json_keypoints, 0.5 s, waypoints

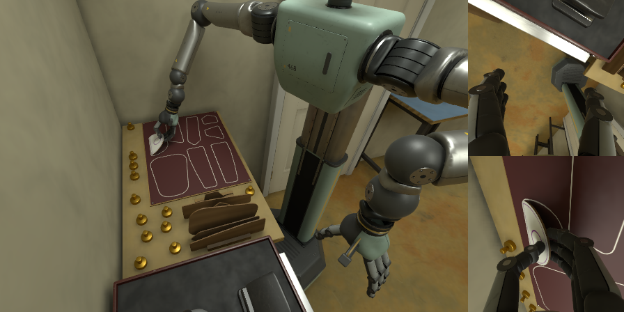R 405 -566 903, 40 -14 -91, -85 32 -42, 2, tips 0 -10 144, 23 9 147, 0 9 147, -23 9 147. L 379 381 1116, -1 0 -100, 0 -100 0, 126, tips 0 76 145, 23 -74 147, 0 -74 147, -23 -74 147. Base. Camera 758 417 1676, -47 -57 -67, -78 63 2
{"right": {"points": [356.7, -548.8, 1011.6, 413.8, -569.6, 907.5, 395.3, -562.7, 898.3], "thumb": [0.0, -10.1, 143.8], "index": [23.0, 9.2, 146.7], "middle": [0.0, 9.4, 146.6], "ring": [-23.0, 9.4, 146.8]}, "left": {"points": [380.4, 380.8, 1235.5, 379.4, 307.7, 1115.6, 379.4, 453.8, 1115.5], "thumb": [0.0, 75.7, 144.9], "index": [23.0, -74.1, 146.5], "middle": [0.0, -74.1, 146.5], "ring": [-23.0, -74.1, 146.5]}, "base": [0.0, 0.0, 0.000]}

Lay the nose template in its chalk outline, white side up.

{"right": {"points": [352.6, -549.6, 995.5, 417.5, -572.1, 895.2, 383.9, -559.7, 878.4], "thumb": [0.0, -20.6, 144.6], "index": [23.0, 19.3, 146.4], "middle": [0.0, 19.5, 146.4], "ring": [-23.0, 19.5, 146.6]}, "left": {"points": [380.3, 381.1, 1235.5, 379.3, 307.9, 1115.6, 379.2, 454.0, 1115.5]}, "base": [-0.1, -0.1, 0.000]}
